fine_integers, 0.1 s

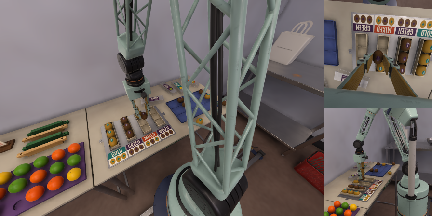R 514 44 964, 0 -3 -100, 6 100 -3, 41. Base. Head -30 46. Camera 50 170 1493, 60 -35 -72, -50 -87 0
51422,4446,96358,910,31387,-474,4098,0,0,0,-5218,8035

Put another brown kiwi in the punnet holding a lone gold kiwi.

51766,6021,94797,174,31433,3,3796,-2,-5,0,-5216,8036
